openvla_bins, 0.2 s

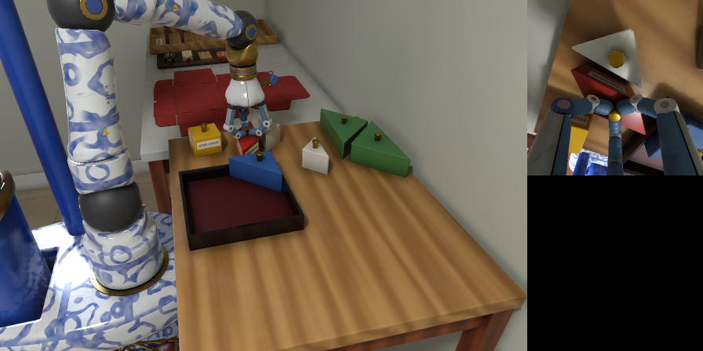R -40 -99 992, 3 82 57, 21 55 -81, 8, tips 0 -12 131, 10 5 132, -11 6 132. Base. Camera 1384, -2 -83 -56

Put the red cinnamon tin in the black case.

128 126 126 128 127 127 0 128 128 128 128 128 128 128 128 128 128 128 128
